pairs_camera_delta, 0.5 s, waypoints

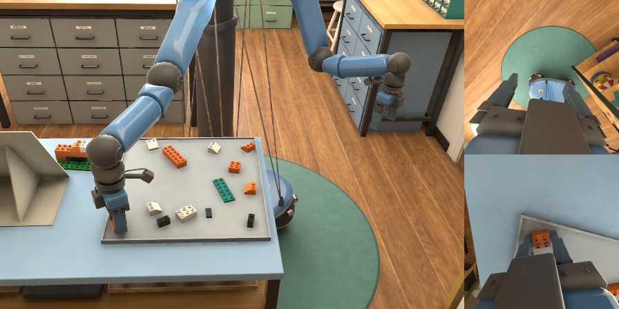R -287 171 1109, -2 80 60, -49 -54 69, 39. L 542 -119 1577, -2 80 60, -74 39 -55, 94. Base. Camera 1698, 2 -80 -60

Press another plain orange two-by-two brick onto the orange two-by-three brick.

R: position x=+0 y=-3 z=-2 rotation rx=-0.3 ry=+0.0 rz=+0.0 grip=-39 | L: position x=+0 y=-2 z=-1 rotation rx=+0.0 ry=+0.0 rz=+0.0 | base forward=+0 left=+0 turn_left=+0.0
